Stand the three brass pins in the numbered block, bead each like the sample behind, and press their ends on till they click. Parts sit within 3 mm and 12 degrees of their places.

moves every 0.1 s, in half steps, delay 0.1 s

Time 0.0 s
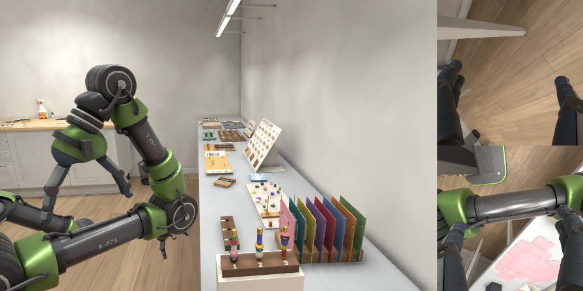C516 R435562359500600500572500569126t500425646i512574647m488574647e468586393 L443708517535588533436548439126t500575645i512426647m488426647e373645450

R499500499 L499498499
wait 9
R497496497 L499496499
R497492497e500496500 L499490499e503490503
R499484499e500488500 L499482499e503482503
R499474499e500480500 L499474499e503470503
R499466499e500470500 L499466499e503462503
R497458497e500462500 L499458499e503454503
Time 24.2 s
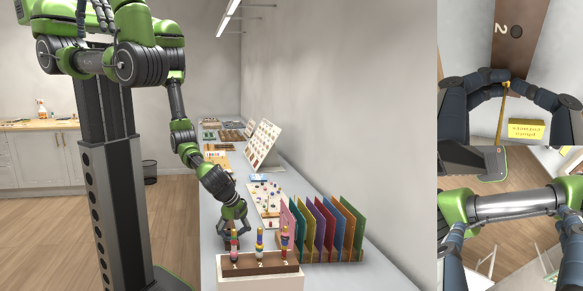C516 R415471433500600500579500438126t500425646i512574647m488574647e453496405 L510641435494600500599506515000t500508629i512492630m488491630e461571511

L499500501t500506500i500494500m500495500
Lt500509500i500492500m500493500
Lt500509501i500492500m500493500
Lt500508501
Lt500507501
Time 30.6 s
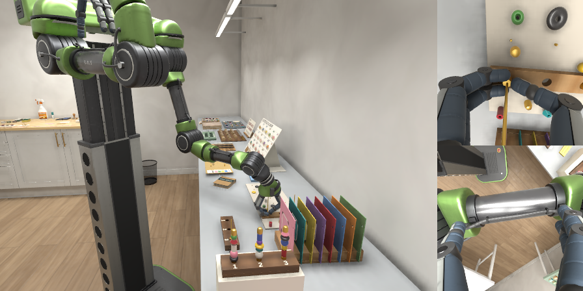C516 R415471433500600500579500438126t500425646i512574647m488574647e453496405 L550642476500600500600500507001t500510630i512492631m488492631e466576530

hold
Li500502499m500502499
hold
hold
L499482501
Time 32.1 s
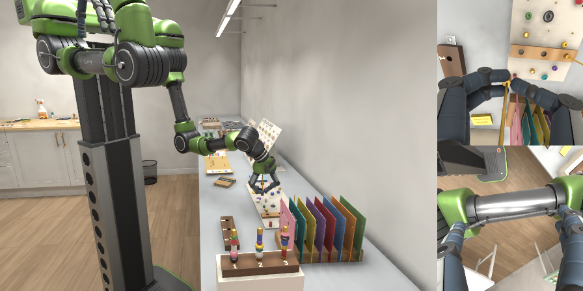C516 R416471433500600500579500438126t500425646i512574647m488574647e453496405 L541616470500600500600500507000t500509629i512492631m488492631e464576529

L389534435
L391544436
L394550439
L399556441
L408560446
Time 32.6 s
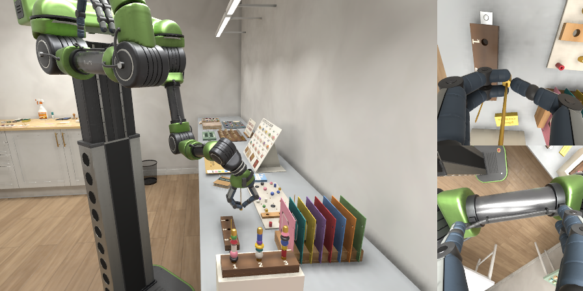C516 R415471433500600500579500438126t500425646i512574647m488574647e453496405 L517625454500600500600500507000t500509629i512492631m488492631e456577528

L434560462
L462556479
L484538494
L494520500
hold
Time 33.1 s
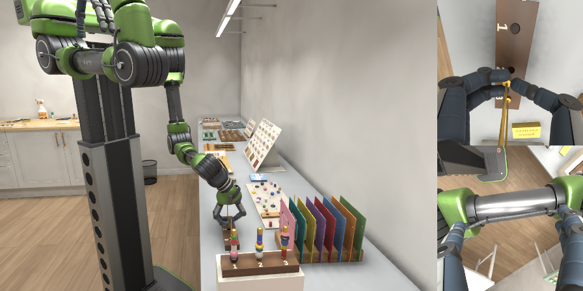C516 R415472433500600500579500438126t500425646i512574647m488574647e453496405 L508635449500600500600500507000t500509629i512492631m488492631e455577527

hold
hold
L504500504499502501500
L507504507500502503500
L507508507500500503500
L504510504
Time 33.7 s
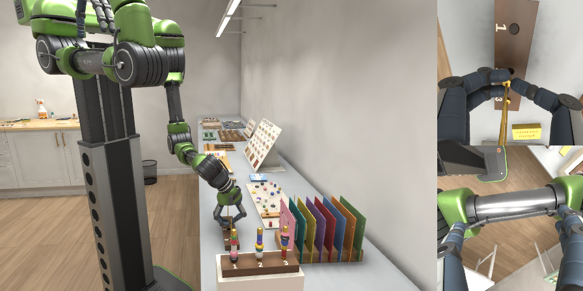C516 R415471433500600500579500438126t500425646i512574647m488574647e453496405 L509636449499600500600501506000t500509629i512492631m488492631e455577527

L501508501
L500506503
L499504501
L499504501
L499506501
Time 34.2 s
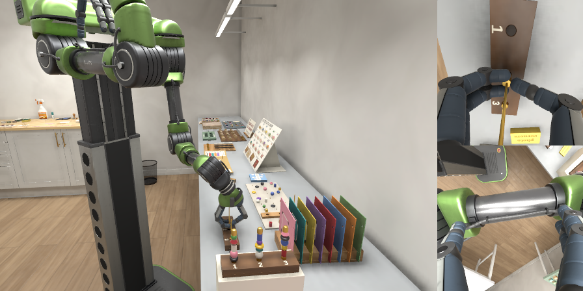C516 R415471433500600500579500438126t500425646i512574647m488574647e453496405 L509638450498600500600502506000t500509629i512492631m488492631e455577527

L499506501
hold
hold
hold
L499504501
L500510503
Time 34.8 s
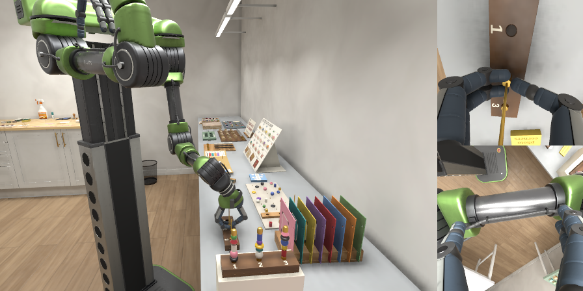C516 R415471433500600500579500438126t500425646i512574647m488574647e453496405 L509639450498600500600502506000t500509629i512492631m488492631e455577527

L500510503
L500506503m500502499
L499502501t500500499i500499499m500499499
Lt500505500i500495500m500495500
Lt500509500i500492500m500492500
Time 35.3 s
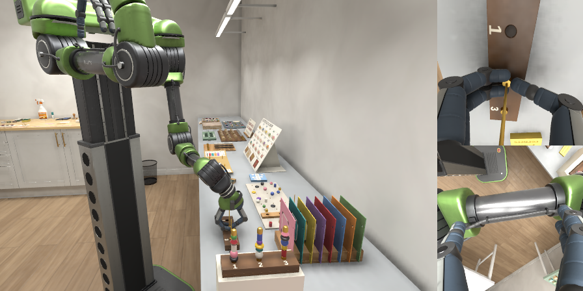C516 R415471433500600500579500438126t500425646i512574647m488574647e453496405 L509641450498600500600502506001t500509629i512491630m488491630e455577527

Li500492500m500492500
hold
Lm500498500
Li500499500
hold
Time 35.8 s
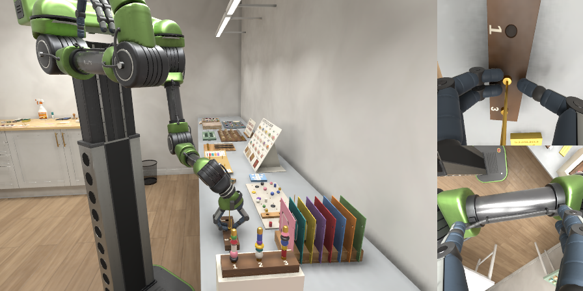C516 R415471433500600500579500438126t500425646i512574647m488574647e453496405 L509641450498600500600502506018t500518630i512483630m488483630e455577527

hold
hold
hold
L499472501
L499442501
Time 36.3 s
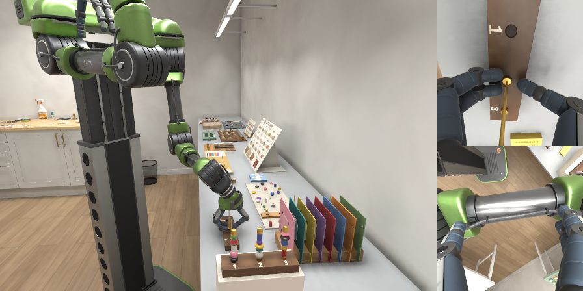C516 R415471433500600500579500438126t500425646i512574647m488574647e453496405 L509641450498600500600502506018t500518630i512483630m488483630e455577527

L499402501
L499378501
L499362501
L502360504
L525374512501494501500t500497498i500502499m500502499
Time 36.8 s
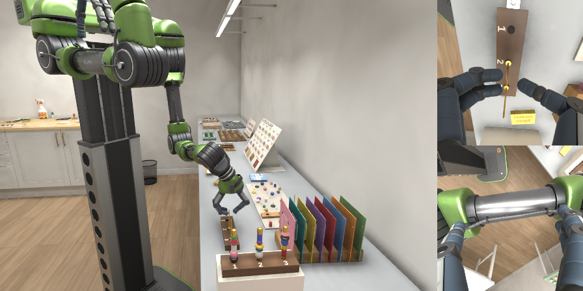C516 R415471433500600500579500438126t500425646i512574647m488574647e453496405 L509618450499600500600502506018t500518630i512483630m488483630e456577526

L554396524500488500500t500499500i500500501m500500501
L588426537500480500500t500496498i500503499m500503499
L613450545500476500500t500501501i500501501m500500501
L627468553501474499500
L633478556501472499500m500499500
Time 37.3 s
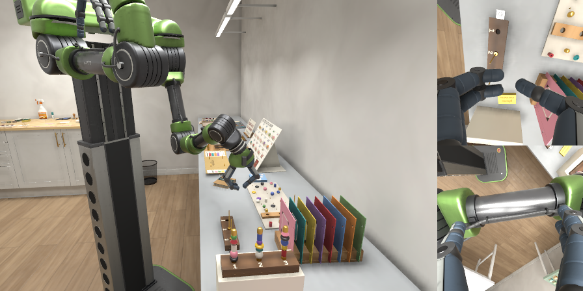C516 R415472433500600500579500438126t500425646i512574647m488574647e453496405 L524600456498600499598502518014t500516629i512484630m488485630e464574520

L633484556501474499500
L632488554501474499500
L632494554500476497500
L632498554500476497500
L633502556500478497500
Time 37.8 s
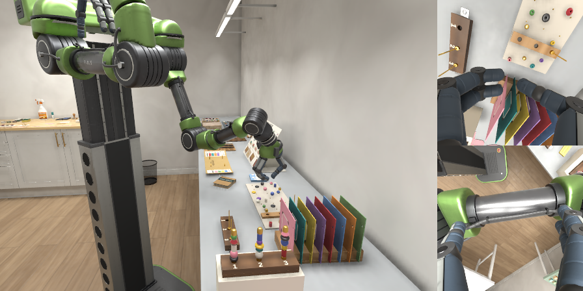C516 R415471433500600500579500438126t500425646i512574647m488574647e453496405 L553598468498600499593502536016t500517629i512484631m488484630e479569517

L627510553501480499500
L607528546501484496500
L578548533500490497500
L543570521500494497500
L519582509
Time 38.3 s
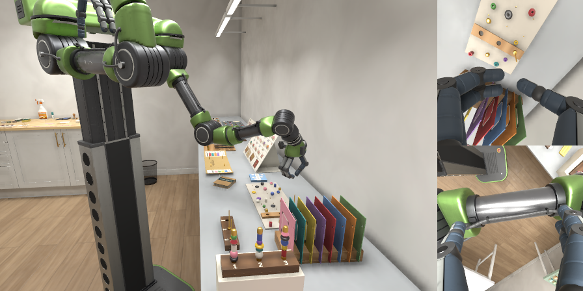C516 R416471433500600500579500438126t500425646i512574647m488574647e453496405 L576603477499600500588501547016t500517629i512484631m488484630e490563517

L503590503
L497592500
L496592502
L496592502
L497584500
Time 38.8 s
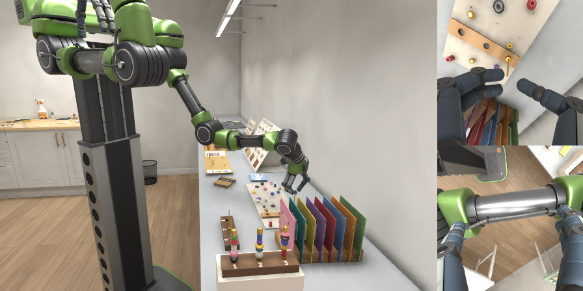C516 R415471433500600500579500438126t500425646i512574647m488574647e453496405 L578621478500600500588500548016t500517629i512484631m488484630e490563518

L497572500
L497544500
hold
L499504501
hold
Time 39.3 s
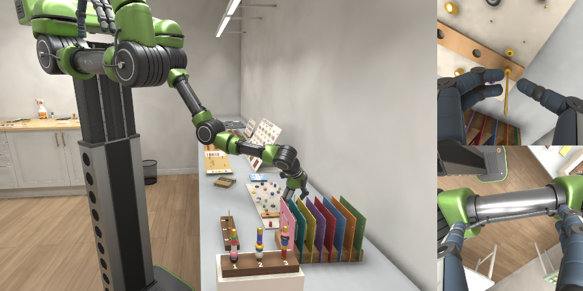C516 R416471433500600500579500438126t500425646i512574647m488574647e453496405 L578634478500600500588500548016t500517629i512484631m488484630e491562517

hold
hold
L499510501
L496522502
L496532502
L496532502
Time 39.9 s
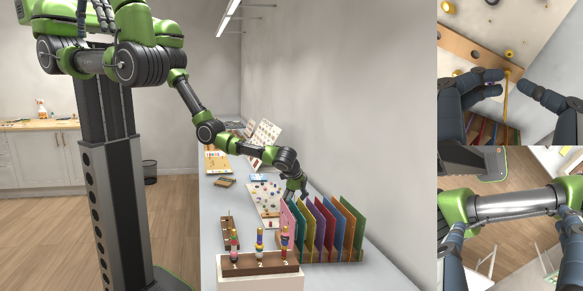C516 R416471433500600500579500438126t500425646i512574647m488574647e453496405 L578636478500600500588500548016t500517629i512484631m488484630e491562517

L499526501
L499516501
L499508501
hold
hold
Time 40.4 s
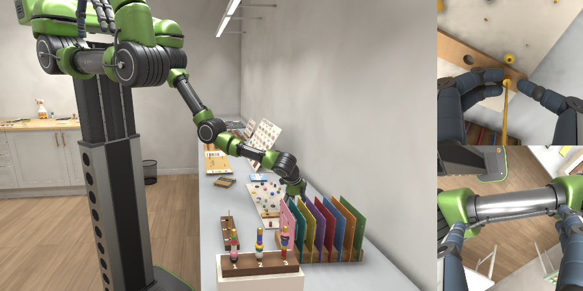C516 R416471433500600500579500438126t500425646i512574647m488574647e453496405 L577642478500600500588500548016t500517629i512484631m488484630e492561516

Lt500496500i500505500m500504500
Lt500495500m500505500
Lt500495500i500506499
Lt500495500i500506499m500505500
Lt500495500i500505500m500505500
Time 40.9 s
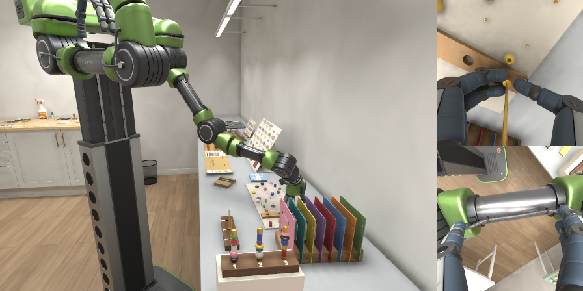C516 R416471433500600500579500438126t500425646i512574647m488574647e453496405 L577642478500600500588500548006t500512629i512490631m488489630e493561516

Lt500495500i500505500m500505500
Lt500499500i500500499m500500499
Lt500499498i500500499m500501499
hold
Lt500497498i500502499m500503499
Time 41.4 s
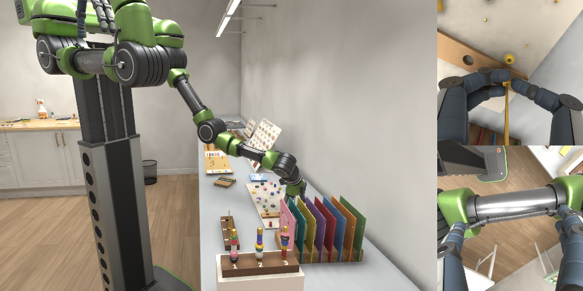C516 R416471433500600500579500438126t500425646i512574647m488574647e453496405 L577642478500600500588500548002t500510629i512492630m488490631e493561516

Lt500497499
hold
hold
L497478503
L499458501
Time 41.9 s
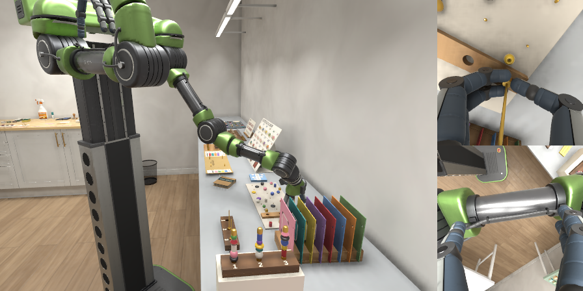C516 R416471433500600500579500438126t500425646i512574647m488574647e453496405 L577641478500600500588500548000t500509629i512493630m488491631e492561516

L499430501
L497410500
L497386500
L487376499
L453400492500506500500
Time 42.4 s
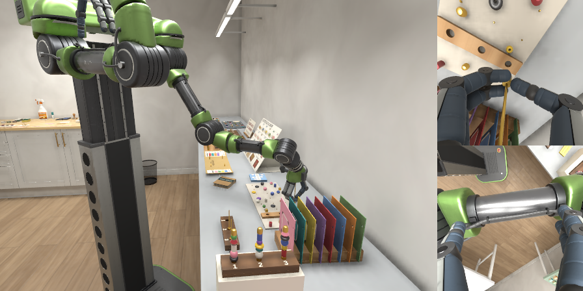C516 R416471433500600500579500438126t500425646i512574647m488574647e453496405 L577625478500600500588500548000t500509629i512493630m488491631e490563518

L411438485501512501500
L377480478501516501500
L363502476501518501500
L359516474500520500500
L357524476500522500500
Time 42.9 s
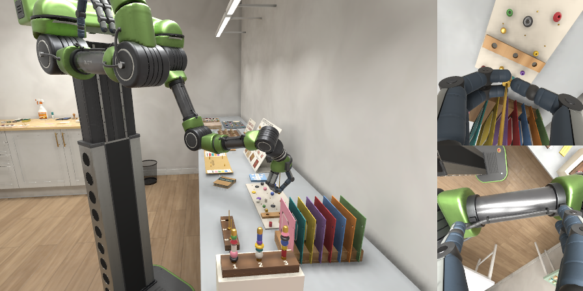C516 R415471433500600500579500438126t500425646i512574647m488574647e453496405 L554616473501600500592499538000t500509629i512493630m488491631e473572523

L360530476499524501500
L360534476500526503500
L363538476500526503500
L363542476499528501500
L367546477499528501500
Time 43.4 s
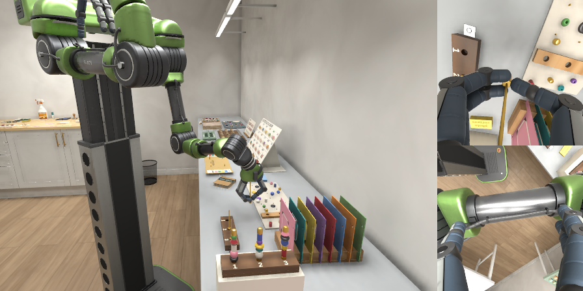C516 R416471433500600500579500438126t500425646i512574647m488574647e453496405 L525623467500600500598500520000t500509629i512493630m488491631e456578532

L377550478499528501500
L409554485500522500500
L446556491
L477540498
L493522502
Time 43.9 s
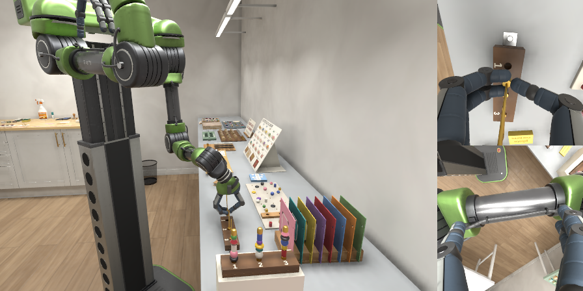C516 R415471433500600500579500438126t500425646i512574647m488574647e453496405 L508634463501600500600499507000t500509629i512493630m488491631e450579539

L499506501
L499500501499500501500
hold
hold
hold
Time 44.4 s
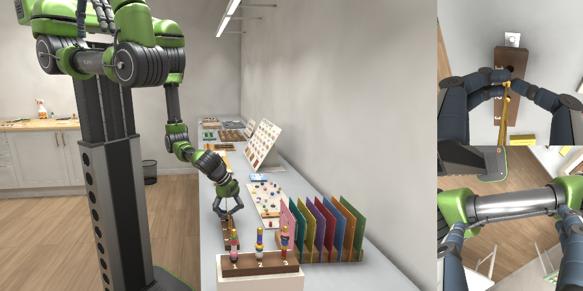C516 R415471433500600500579500438126t500425646i512574647m488574647e453496405 L507635463500600500600500506000t500509629i512493630m488491631e450579539

L502502507501500501500
L505506513500500503500
L503512511
L502514507
L500510503
L499506501
